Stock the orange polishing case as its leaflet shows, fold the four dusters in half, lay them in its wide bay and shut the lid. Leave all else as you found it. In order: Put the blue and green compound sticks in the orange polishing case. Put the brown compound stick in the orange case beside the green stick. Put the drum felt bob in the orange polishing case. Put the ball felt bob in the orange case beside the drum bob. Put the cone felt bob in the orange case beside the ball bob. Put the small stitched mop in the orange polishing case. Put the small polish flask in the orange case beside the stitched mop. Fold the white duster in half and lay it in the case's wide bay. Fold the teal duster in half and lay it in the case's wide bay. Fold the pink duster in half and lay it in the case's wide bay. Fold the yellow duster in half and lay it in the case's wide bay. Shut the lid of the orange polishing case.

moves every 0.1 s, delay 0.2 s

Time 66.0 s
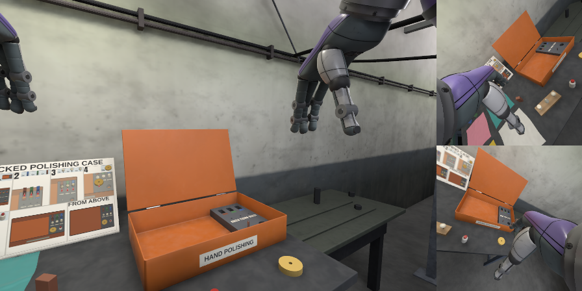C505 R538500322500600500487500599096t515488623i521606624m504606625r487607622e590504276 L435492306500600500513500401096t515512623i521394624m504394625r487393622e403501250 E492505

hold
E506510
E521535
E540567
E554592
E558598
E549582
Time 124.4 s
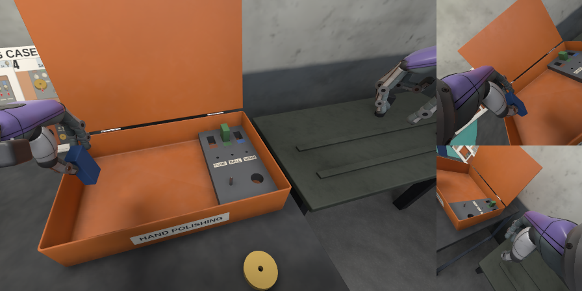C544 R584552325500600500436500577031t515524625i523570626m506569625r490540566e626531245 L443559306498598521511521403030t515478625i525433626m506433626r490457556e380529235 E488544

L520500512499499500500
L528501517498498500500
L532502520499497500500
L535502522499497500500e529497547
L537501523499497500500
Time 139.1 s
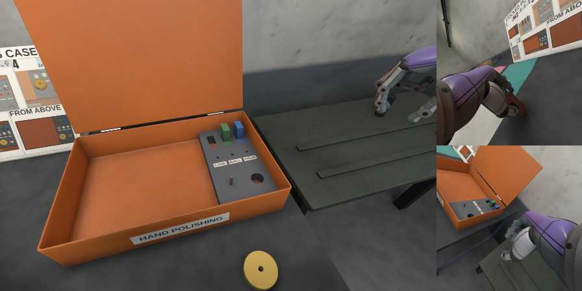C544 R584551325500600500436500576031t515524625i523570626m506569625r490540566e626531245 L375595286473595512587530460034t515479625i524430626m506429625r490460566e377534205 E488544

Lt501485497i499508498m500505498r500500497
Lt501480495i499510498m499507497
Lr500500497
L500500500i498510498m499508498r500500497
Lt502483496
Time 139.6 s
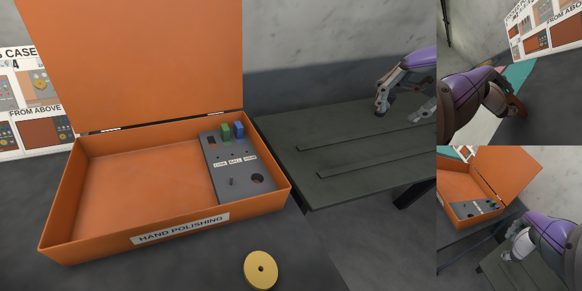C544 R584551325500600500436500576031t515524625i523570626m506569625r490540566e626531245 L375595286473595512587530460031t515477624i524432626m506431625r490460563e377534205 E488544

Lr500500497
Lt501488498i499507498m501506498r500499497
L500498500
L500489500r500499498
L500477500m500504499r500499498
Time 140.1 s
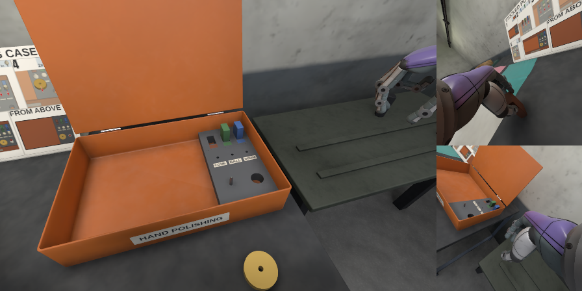C544 R584551325500600500436500576031t515524625i523570626m506569625r490540566e626531245 L375595286473595512587530460031t515477624i524432626m506431625r490459558e377533205 E488544

L501468501
L502462502t502485497i499508498r500499499
L506461504t502483496i499509498m500505498
L512465507499502499500t502482496i499510498m500506498
L519472513499506499500t502481495m500507498
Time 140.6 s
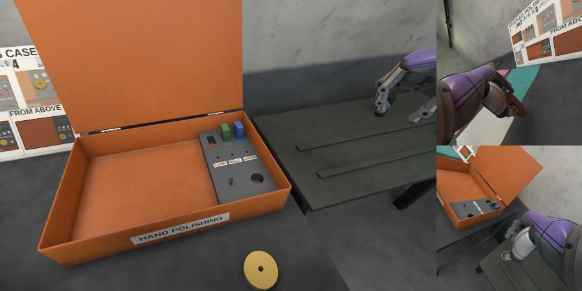C544 R584551325500600500436500576031t515524625i523570626m506569625r490540566e626531245 L376580286473595513587530460031t515478625i524432626m506431625r490457556e377531203 E488544

L526478518499509499500i498510497
L532482522499511499500e498497527
L534484524499511498500e500496531
L535485524499511498500e501496532
L536488523499511499500e503497534
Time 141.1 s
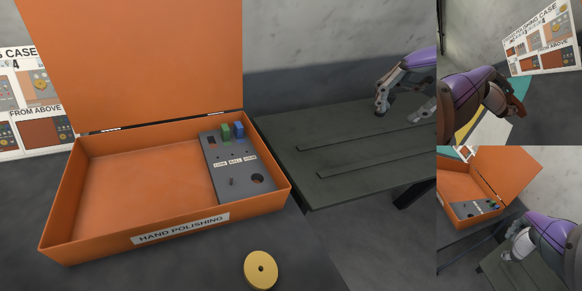C544 R584552325500600500436500576031t515524625i523570626m506569625r490540566e626531245 L389567295477596515580527447030t515477624i524432626m507431625r490457556e377530215 E488544

L536492522500510499500
L537496521500510499500
L539499521499510499500
L539500521499510500500
L541501521500511500500
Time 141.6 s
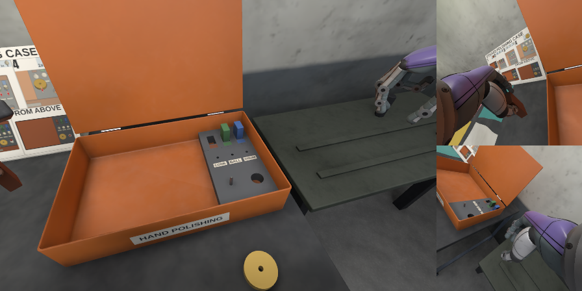C544 R584551325500600500436500576031t515524625i523570626m506569625r490540566e626531245 L410562307482597517569525432030t515477624i524432625m507431625r490457556e380529234 E488544

L540501520500510499500e515498534
L539501520500510499500e516497532
L539501521500510500500e518499532
L539502521500510500500e518500530
L539502520499510499500
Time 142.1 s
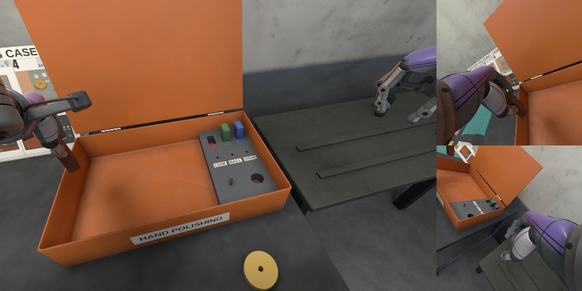C544 R584552325500600500436500576031t515524625i523570626m506569625r490540566e626531245 L432563319486597519555524420030t515477624i524432625m507431625r490457556e389529253 E488544

L540501520499511499500
L540500520500511500500
L540501521500510500500e523499525
L539501521500510499500e524499523
L538501521500510499500e525499521
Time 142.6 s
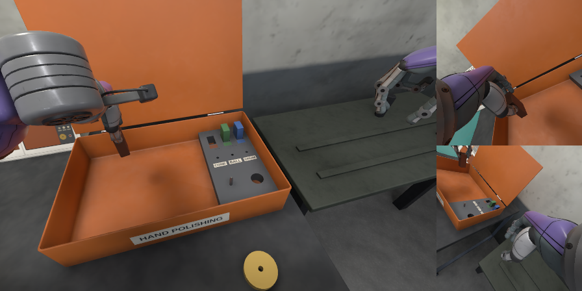C544 R584552325500600500436500576031t515524625i523570626m506569625r490540566e626531245 L454564330490597520538522410030t515477624i524432625m507431625r490457556e401529269 E488544

L539502522500510499500e525500520
L538503523500507500500e528501520
L536505525500504500500e531503520
L534506527e534503519
L533508528501501500500e535504517
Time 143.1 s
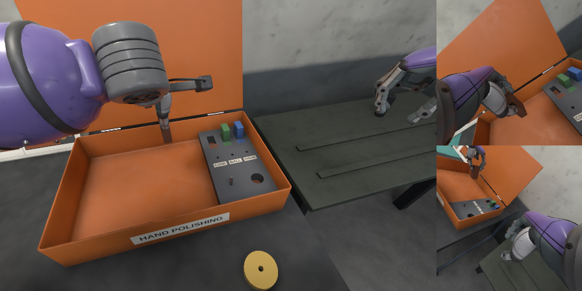C544 R584552325500600500436500576031t515524625i523570626m506569625r490540566e626531245 L476565342494598520524521405030t515477624i524432625m507431625r490457556e417530280 E488544

L532507527e536503515
L530507526e536503513
L526507523e532503510
L519505518t503482495i499511497
L510502510
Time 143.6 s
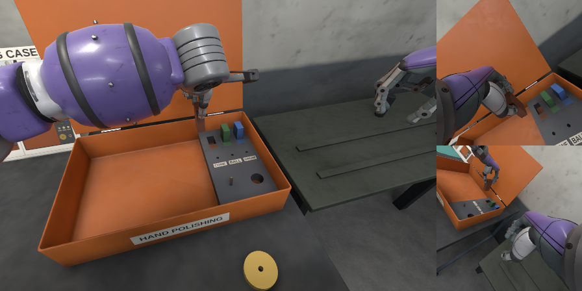C544 R584552325500600500436500576031t515524625i523570626m506569625r490540566e626531245 L493569357494598520522521405030t515477624i524432625m507431625r490457556e436531288 E488544

hold
hold
L499500500
L500501500
L500506501
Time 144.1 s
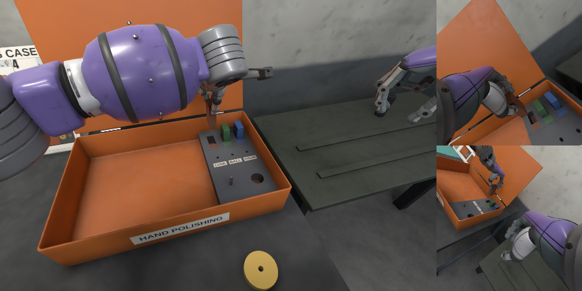C544 R584551325500600500436500576031t515524625i523570626m506569625r490540566e626531245 L497570360494598521522522405030t516477624i525432625m507432625r490457556e440531289 E488544

L500512502
L499517502500500501500
L499519502
L500520502500500501500
L500520502
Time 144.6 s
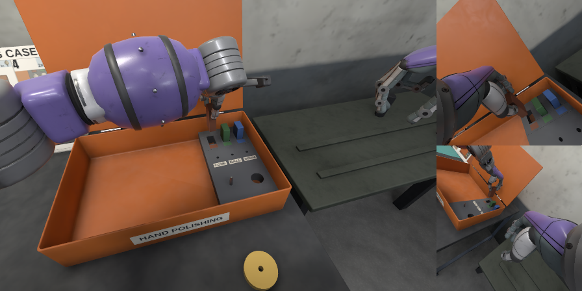C544 R584551325500600500436500576031t515524625i523570626m506569625r490540566e626531245 L497577361493598521522522405030t516477624i525432625m507432625r490457556e440535289 E488544

L500518502500500501500e503506500
L500514502
L500507501
L500503500
hold
